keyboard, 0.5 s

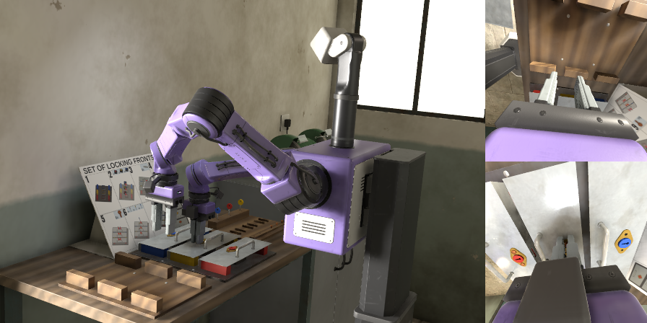R -106 618 1876, 0 100 0, -86 0 51, 8. L -185 509 1626, 0 100 0, -85 0 52, 36. Base. Camera 667, 1 19 98, 100 -6 0

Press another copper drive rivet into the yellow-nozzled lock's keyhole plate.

R> f14 s1 x8
